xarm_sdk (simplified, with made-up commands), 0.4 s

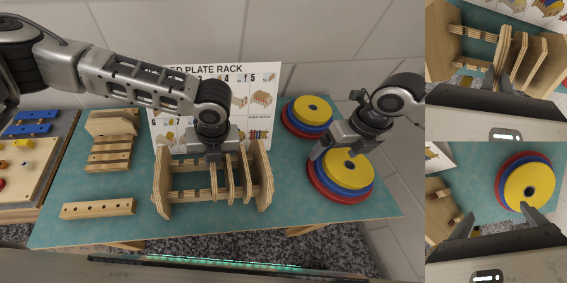R 383 -301 158, 0 0 -100, 15 -99 0, 100. L 338 21 161, 0 0 -100, 15 -99 0, 12. Base. Head 4 56. Camera 111 5 591, 56 4 -83, 7 -100 0
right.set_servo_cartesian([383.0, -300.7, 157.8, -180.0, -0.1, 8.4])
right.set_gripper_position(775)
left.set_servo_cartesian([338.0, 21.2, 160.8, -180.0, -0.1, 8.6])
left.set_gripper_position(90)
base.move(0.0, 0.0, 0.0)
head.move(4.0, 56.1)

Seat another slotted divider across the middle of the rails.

left.set_servo_cartesian([336.5, 22.3, 138.5, -180.0, -0.1, 8.5])
left.set_gripper_position(0)
base.move(-0.1, 0.0, 0.0)
head.move(3.9, 56.0)
